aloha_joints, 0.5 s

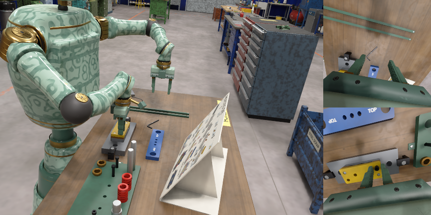R joints 68 20 -91 114 101 -112 -65, 324 -32 77, 0 -1 -100, 27 -96 1, 22. L joints 94 62 -100 122 114 -97 14, 382 269 164, 1 -1 -100, 97 25 0, 66. Torso joints 421. Base. Camera 786 -957 663, -28 87 -42, 94 34 9
[1.642, 1.086, -1.748, 2.132, 1.995, -1.691, 0.246, 0.60, 1.195, 0.344, -1.581, 1.985, 1.771, -1.957, -1.134, 0.20, 0.421, 0.000, 0.000, 0.000]

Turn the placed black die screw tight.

[1.641, 1.084, -1.749, 2.132, 1.994, -1.690, 0.247, 0.60, 1.162, 0.350, -1.554, 1.992, 1.759, -1.984, -1.326, 0.00, 0.421, 0.000, 0.000, 0.000]
